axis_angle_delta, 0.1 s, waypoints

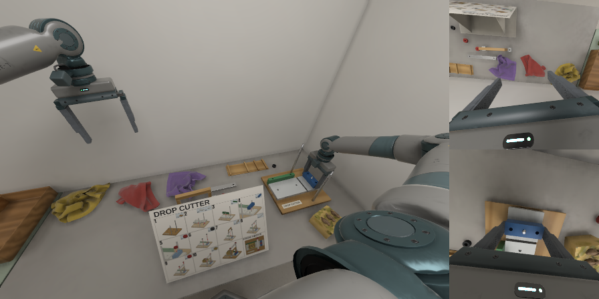R 388 -736 883, 0 0 -100, -98 21 0, 96. L 682 99 1285, 0 0 -100, 0 100 0, 128. Base. Camera 131 -43 1570, 68 -35 -65, -46 -89 0

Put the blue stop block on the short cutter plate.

right position: 0.0 0.0 -1.0; rotation: 0.15 0.04 0.99 0.4; gripper: 8.2
left position: 0.0 0.0 0.0; rotation: -0.81 -0.57 -0.13 0.1
base: -0.1 0.0 0.0
